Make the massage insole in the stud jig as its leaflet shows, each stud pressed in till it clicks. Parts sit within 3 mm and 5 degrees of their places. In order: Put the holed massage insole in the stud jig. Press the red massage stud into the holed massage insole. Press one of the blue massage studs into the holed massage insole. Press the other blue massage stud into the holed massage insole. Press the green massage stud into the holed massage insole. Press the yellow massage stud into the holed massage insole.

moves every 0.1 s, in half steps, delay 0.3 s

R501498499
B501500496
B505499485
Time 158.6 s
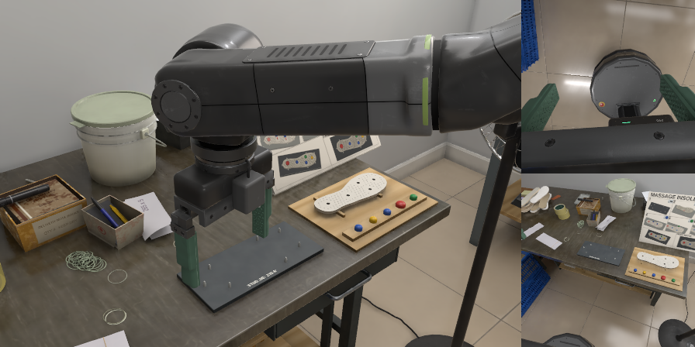C530 R491602375500600500565500576110e568517331

R501500501 B510497470
B514496455
B518495443
B521494435
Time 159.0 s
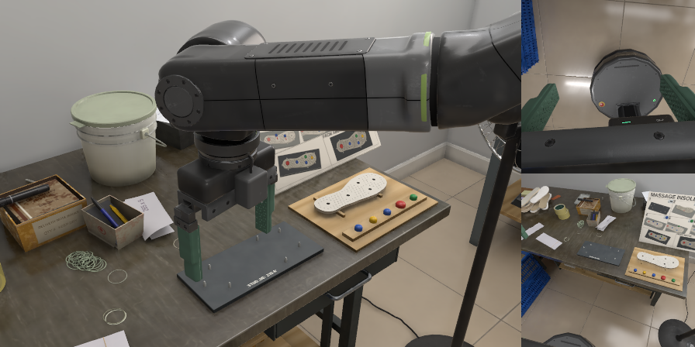C530 R493602381500600500568500573110e568517335

B522493430
B522493428
B522493430
B520494435
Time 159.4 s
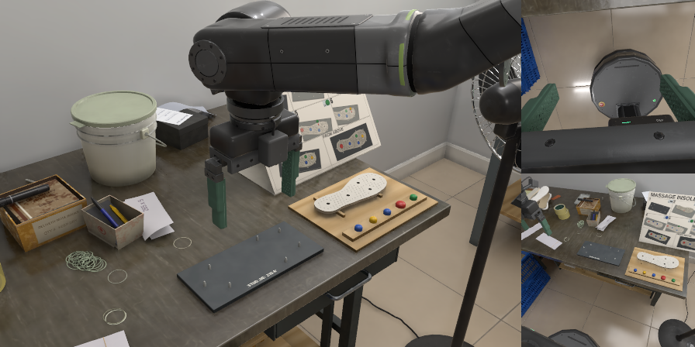C530 R502602408500600500580500559110e567517348

B517495444
B514496456
B510497470
B505498485
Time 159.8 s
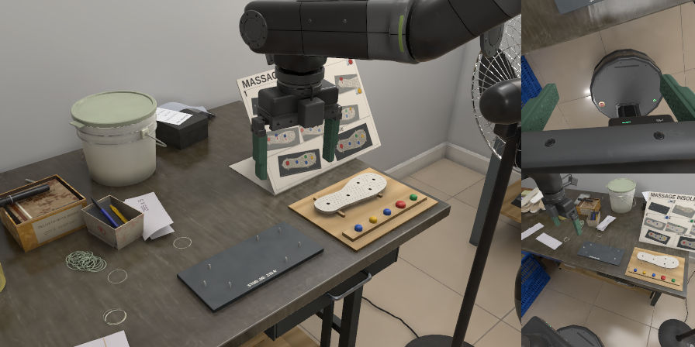C530 R518602434500600500590500543110e570517362

hold
hold
hold
hold
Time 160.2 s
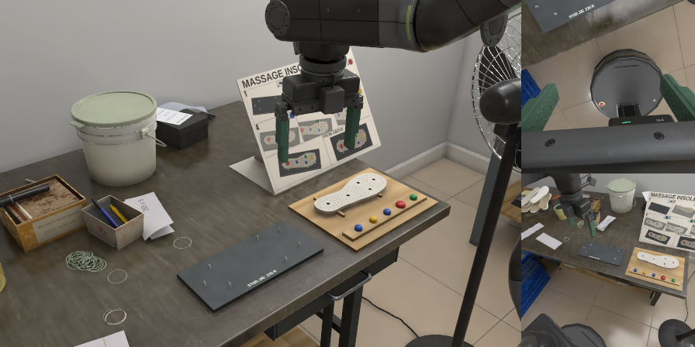C530 R524602441500600500593500538110e572517366

hold
R508510518500510500472
R516522539500520500500
R523534560500528500500
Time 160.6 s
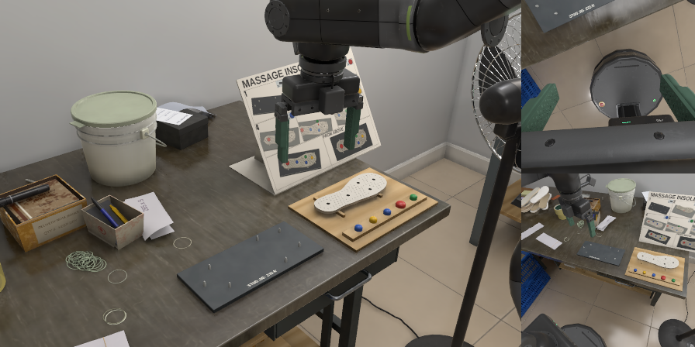C530 R524602441500600500593500538110e572517366

R527540571500532500500
R527544577500536500500
R528544578501536501500
R530544577503536500500
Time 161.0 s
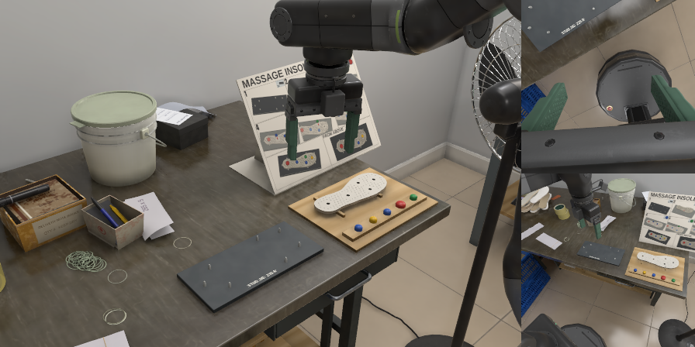C530 R528609452500600499598500519082e567519375

R530544577501536499500
R528544575501538499500
R530544577501538501500
R528542575501536501500
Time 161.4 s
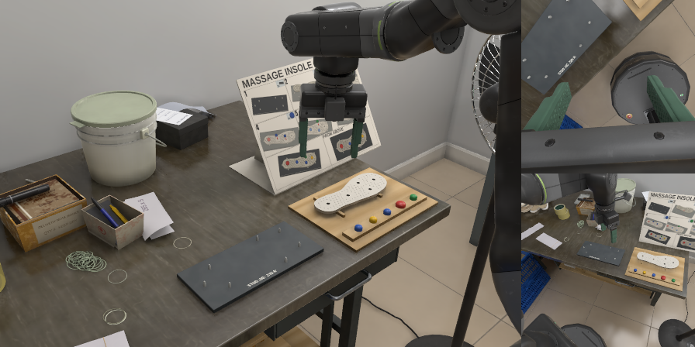C530 R533619469500600499600500492082e563525389

R528542575501536499500
R528544575501536499500
R528546575501536501500
R528546575501536501500
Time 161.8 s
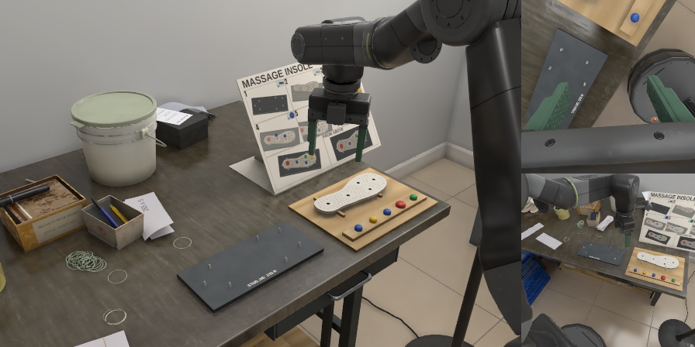C530 R539628486500600499594500465082e561533404

R528548573501538499500
R527554568501538499500
R524558566501536501500
R522564561501536501500
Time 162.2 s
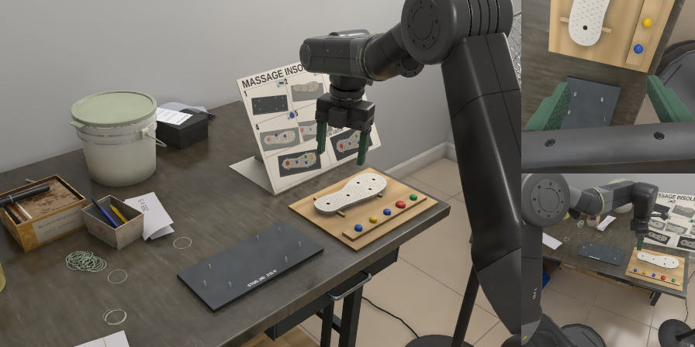C530 R545639503500600499580499440082e561545419

R520570554501536499500
R516576539501530499500
R509576525501522501500
R505562513501512501500
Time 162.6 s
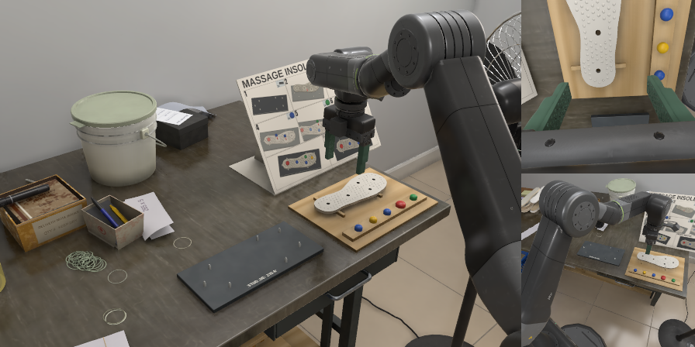C530 R550653517500600499561499421082e561559432

R503544503
R500522497
R500508497
hold
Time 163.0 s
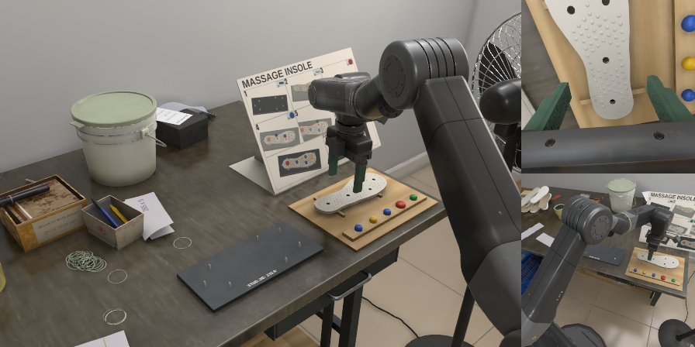C530 R551667521500600499552500415082e560567438

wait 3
R500496497
hold
R500496497
hold
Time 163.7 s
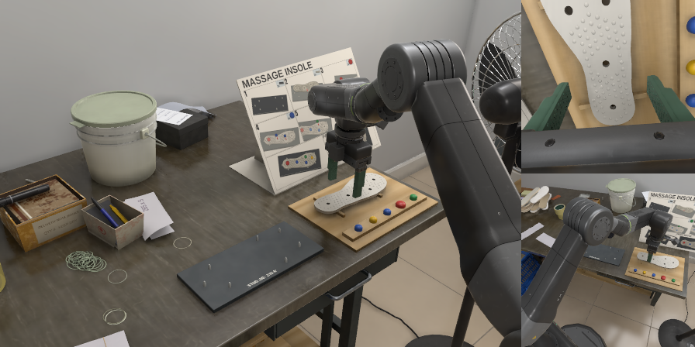C530 R551668520500600500552500415082e560568438

hold
hold
R501514499
R501528499
R501532499
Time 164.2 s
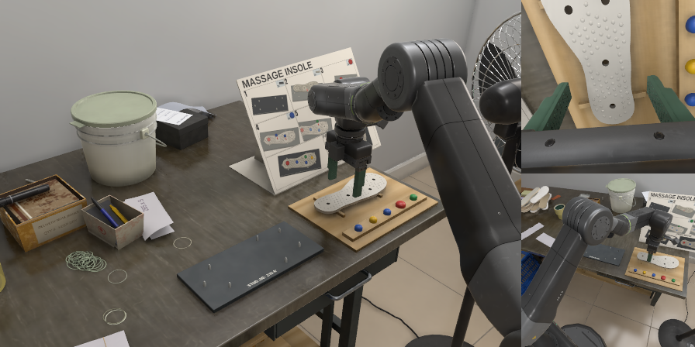C530 R551668520500600500552500415082e560567438

R500526497
R500522497
R500518497
R500510497
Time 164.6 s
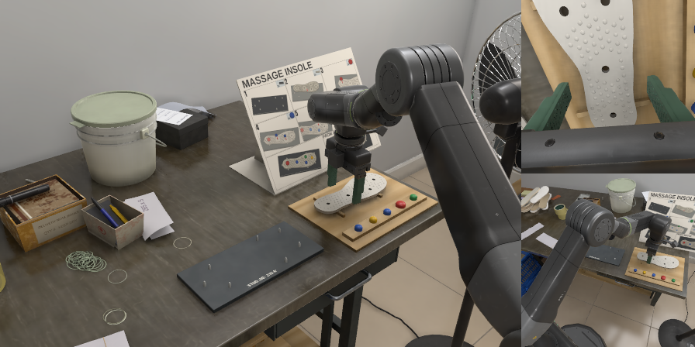C530 R552674520500600500552500415082e560570439

hold
hold
R501498499500502500460
R501498499500502500460
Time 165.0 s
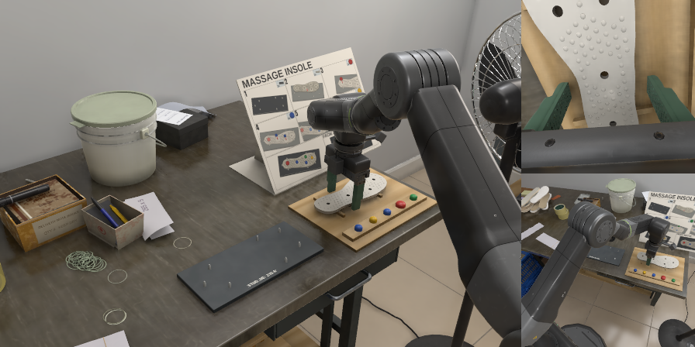C530 R552677520500600500552500415082e559572440

R501498499500500500460
R499498499500500500460
R499498499500500500460
R500498497500500500490
R501494499500500500490
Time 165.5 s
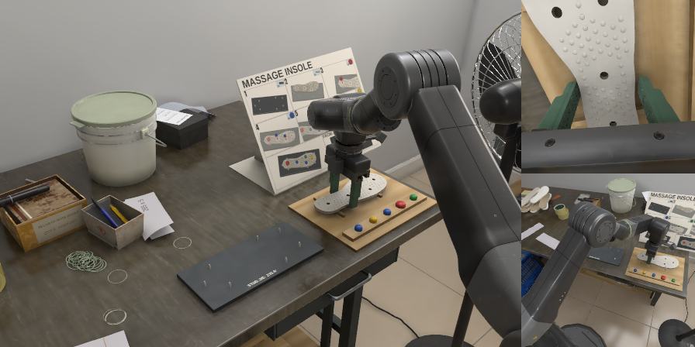C530 R552677520500600500552500414058e560572440

R500474497500500500490
R497450494
R481432479
R463430460
R441450440501500499500
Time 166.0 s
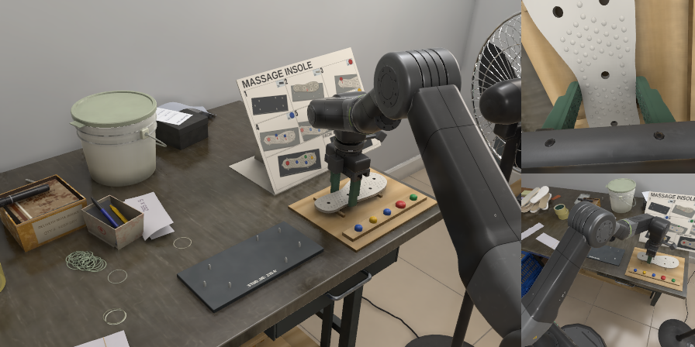C530 R551673520500600499552500414057e560569438

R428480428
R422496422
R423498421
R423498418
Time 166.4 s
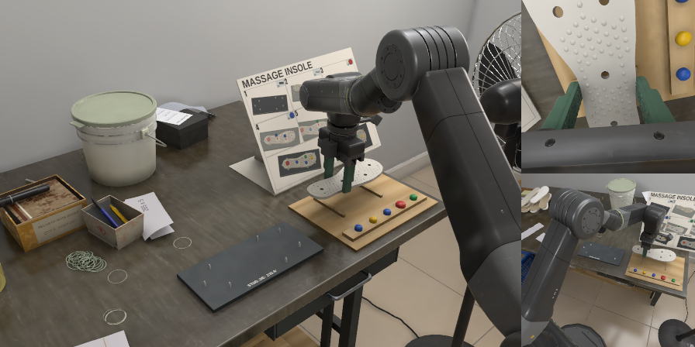C530 R542662510500600500552500414057e555557429

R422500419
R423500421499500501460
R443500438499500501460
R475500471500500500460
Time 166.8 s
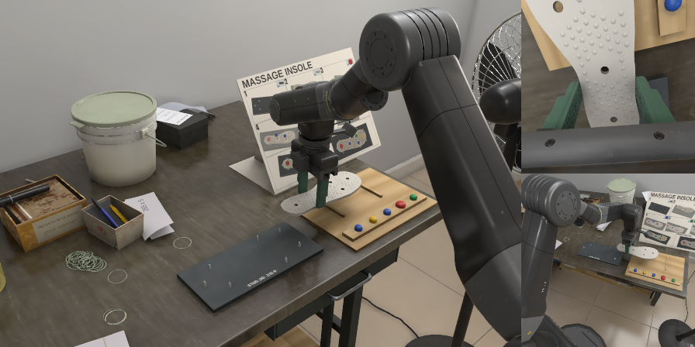C530 R525662493500600500551500414047e547551418

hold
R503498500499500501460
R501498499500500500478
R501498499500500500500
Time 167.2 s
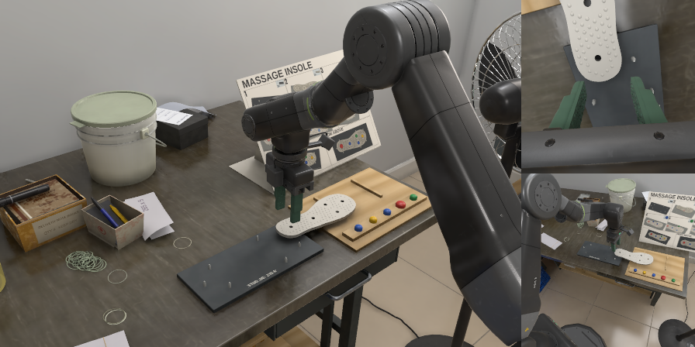C530 R516662483500600500551500414033e543549414

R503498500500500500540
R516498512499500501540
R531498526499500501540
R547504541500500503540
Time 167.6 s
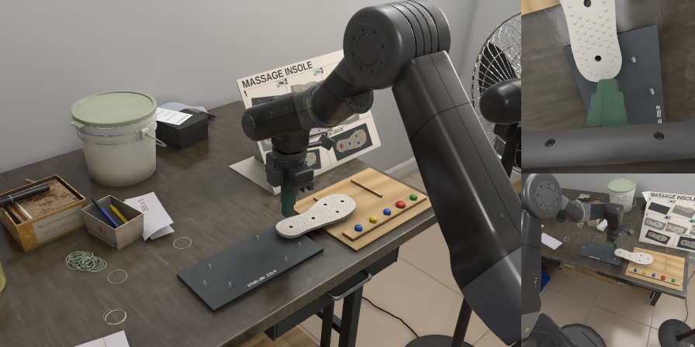C530 R516662484500600500552500414000e543549414

R554508550499500504540
R547518541497500503540
R528526523499500501538
R510520510
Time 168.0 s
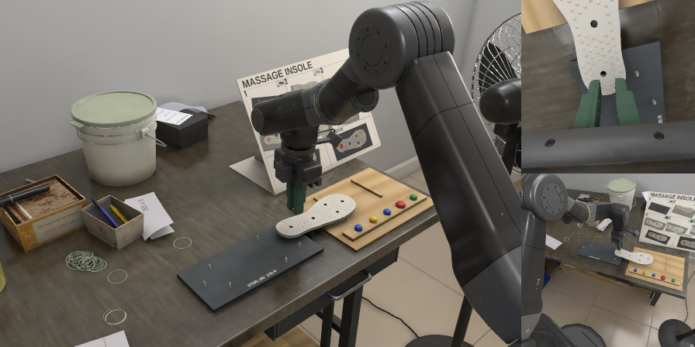C530 R523663490499600499552500414036e548551420

hold
R501498499
hold
R501500499
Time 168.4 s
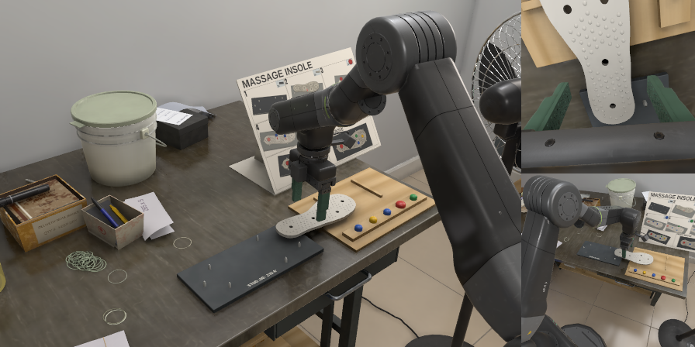C530 R528667495498600498552499414082e549554423

R500510497
R500524497
R500530497
R500528497
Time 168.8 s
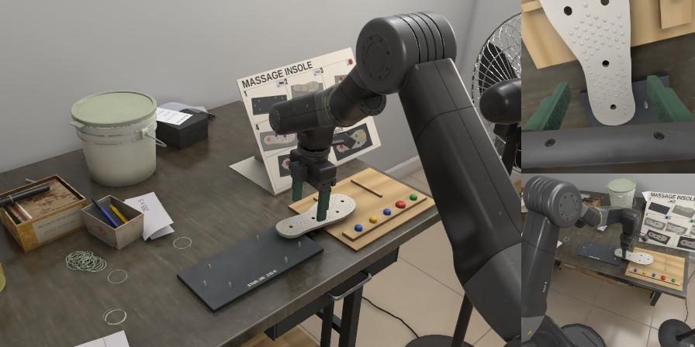C530 R528668495498600498552500414082e549555424

R500520497
R501516499
R501510499
R501504499
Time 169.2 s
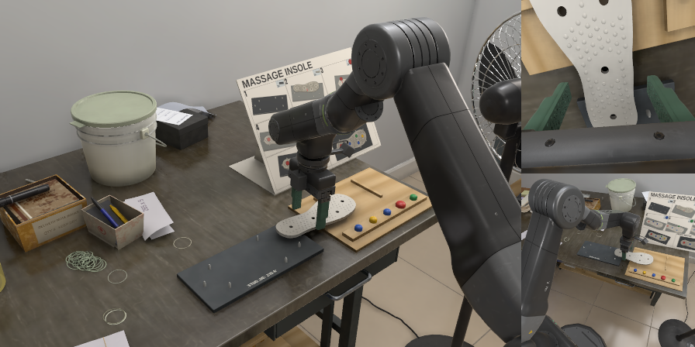C530 R528674495498600498552499414082e548558426

hold
R501498499499500501460
R501498499499500501460
R501500499500500500460
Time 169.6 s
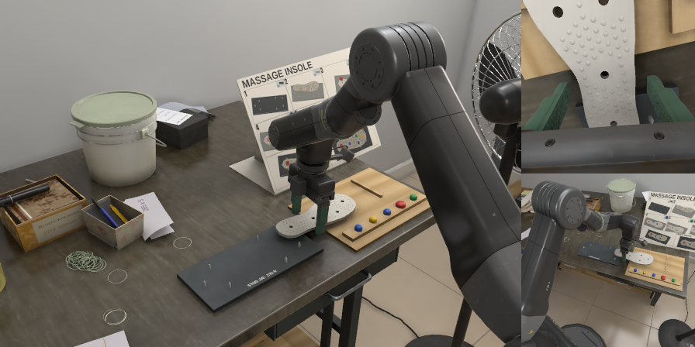C530 R528676495498600498552500414082e547558426

R500498497501500499460
R500498497500500500490
R501498499500498500490
R501490499500500500490
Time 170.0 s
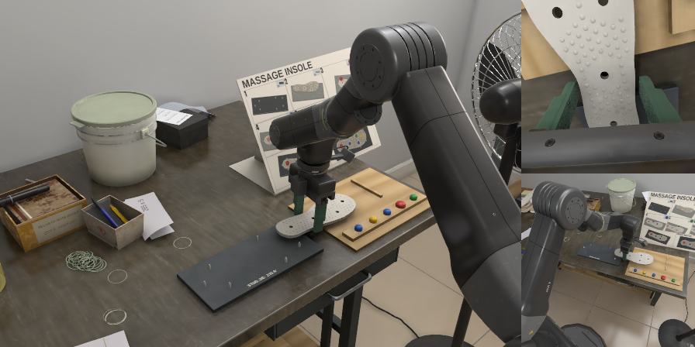C530 R528676495497600498551499414058e548558426

R500466497
R493444490
R475430474
R453438454501500499500
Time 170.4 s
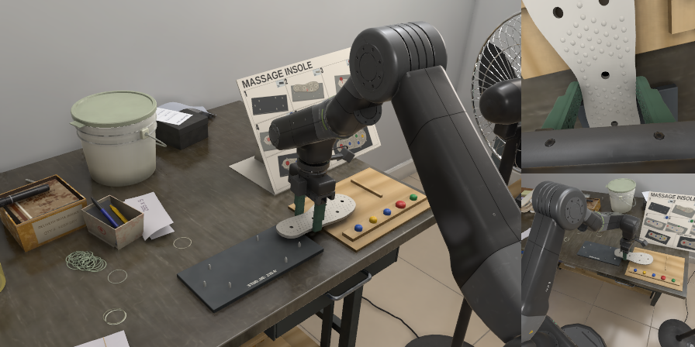C530 R528674495497600497551499414058e548557425

R434464436503500497500
R425490425
R422500422501500499500
R422502422
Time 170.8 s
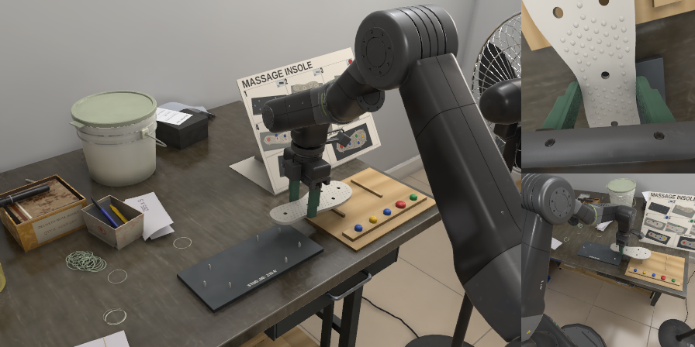C530 R521662488498600498551500414057e545549416

R422504422501500499500
R427510426
R435528434
R451542449500498500500
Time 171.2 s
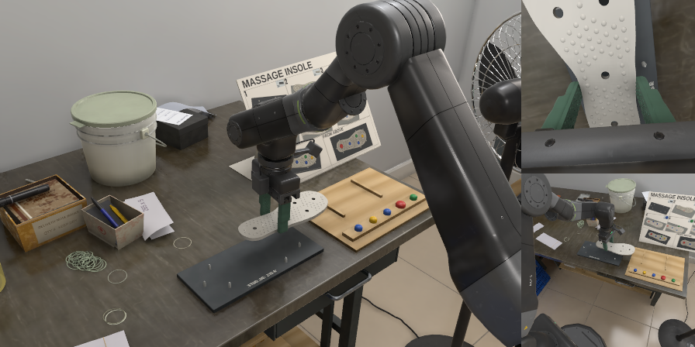C530 R504662471499600499551500414057e537546406

R474546473
R493536490
hold
R503502500
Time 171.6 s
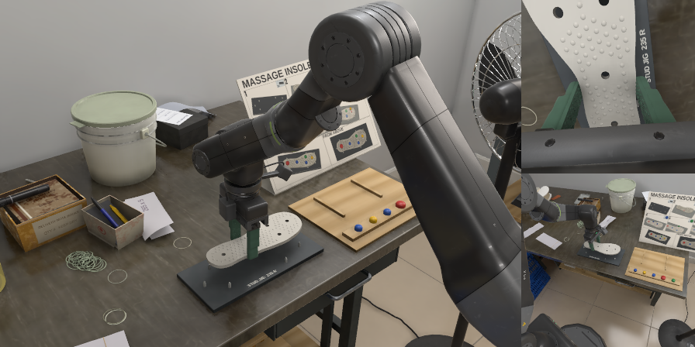C530 R491669459500600500552500415057e529549402

hold
R503498500
hold
hold
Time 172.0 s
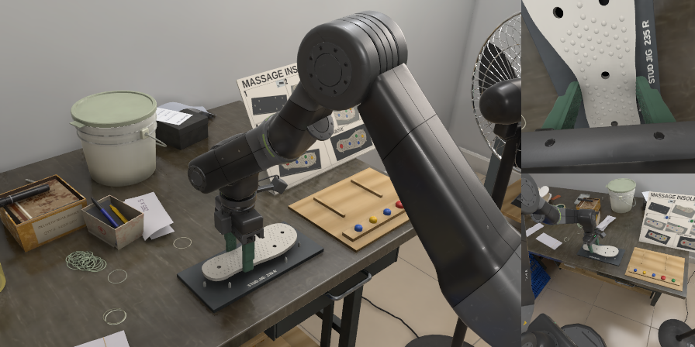C530 R490673458500600500552500415057e528550403

R503498500
hold
R504498498
hold
R503496500
hold
R503504500501502499500
R503510500501504499500
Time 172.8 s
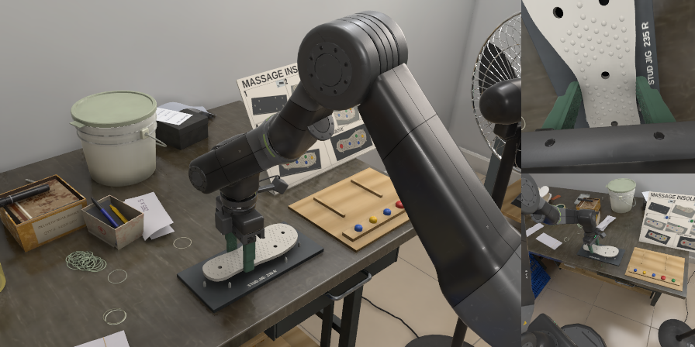C530 R491673459500600500552500415057e528550403

R501514499
R501514499
R501514499
R503512500
R503508500
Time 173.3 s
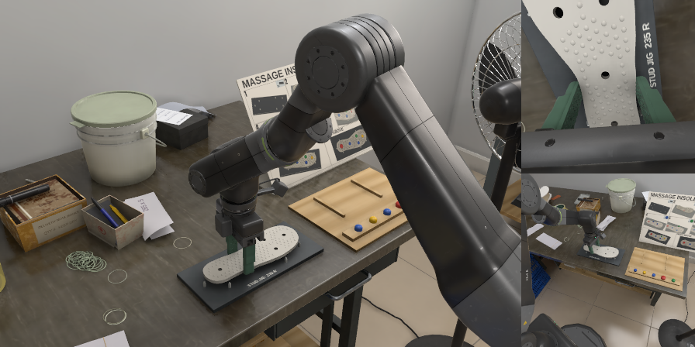C530 R491676459501600500550500414057e527552404

hold
hold
R501498499500500500516
hold
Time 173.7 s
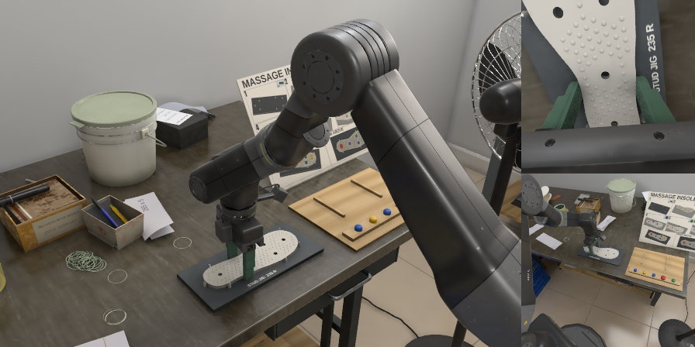C530 R491678459500600500551500414058e526553404

hold
hold
hold
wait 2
R503478500
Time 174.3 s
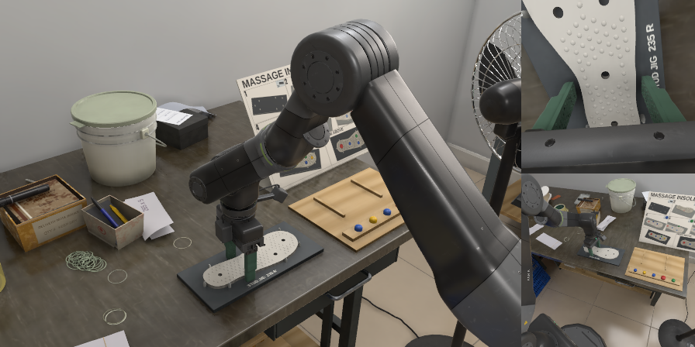C530 R491678459500600500551500414073e526553404

R504454498500498500462
R516436506501486501500
R532434516501472501500
R551452528500464500500
R566476537499462499500
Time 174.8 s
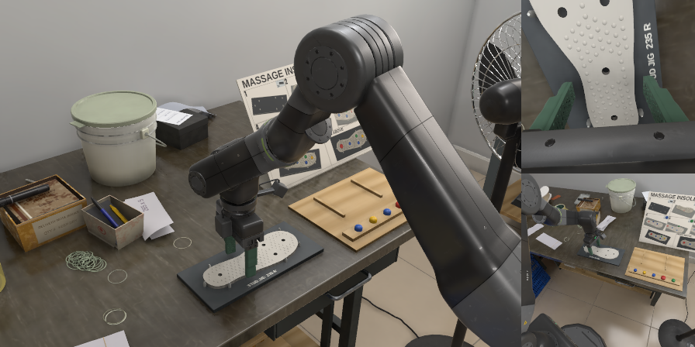C530 R491672459500600500552500415073e530548402

R575492543499462499500
R578496542500462500500
R577498541500462500500
R577498541500460500500
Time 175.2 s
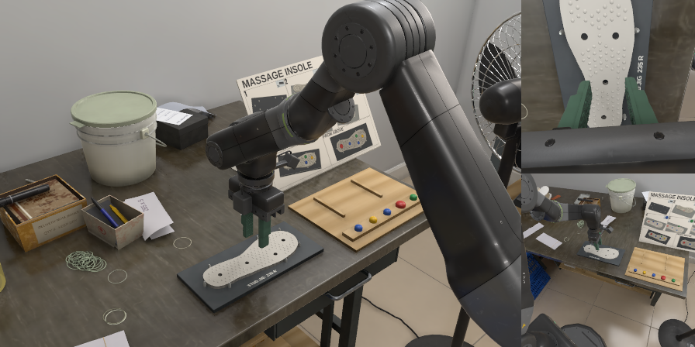C530 R503664466500600500573500431035e538544405

R577498544500460500500
R577498544500462500500
R575500543501462499500
R577500541501462499500
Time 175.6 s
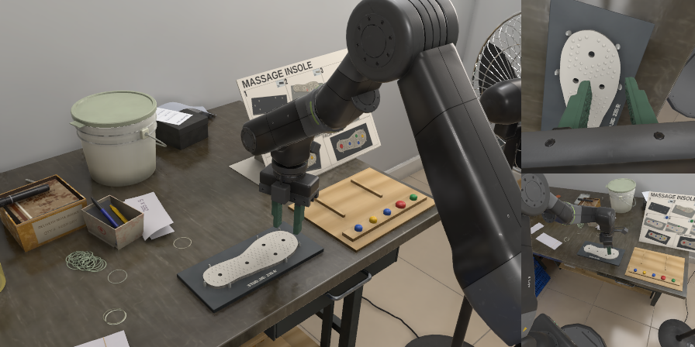C530 R519664475500600500590500456035e546544411

R577498541500462500500
R577498541500462500500
R575498543500460500500
R575498543501460499500
